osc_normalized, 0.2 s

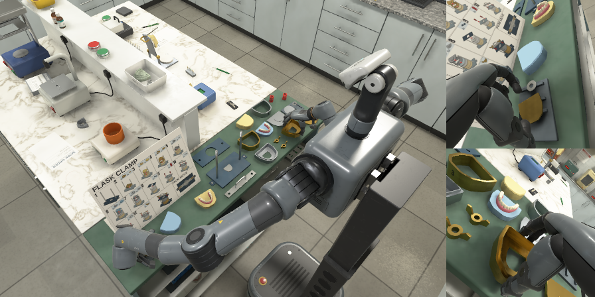R 438 -347 936, 7 1 -100, 98 17 7, 80, tips 17 -1 124, 28 95 126, 6 95 125, -17 96 121. L 436 560 944, 10 4 -99, -59 81 -2, 30, tips 17 -15 108, 27 -78 109, 6 -44 75, -13 -40 67. Base. Camera -144 700 2180, 46 -44 -78, -69 -72 0

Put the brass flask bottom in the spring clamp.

[-0.018, 0.185, 0.108, 0.000, 0.001, -0.008, -0.36, 0.000, 0.000, 0.000, 0.000, 0.000, 0.000, 0.000, 0.000, 0.000, 0.000, 0.000, 0.000, 0.000, 0.000, 0.000, 0.000, 0.000, 0.000, 0.39, 0.000, 0.000, 0.000, 0.000, 0.000, 0.000, 0.000, 0.000, 0.000, 0.000, 0.000, 0.000, 0.000, 0.000, 0.000]
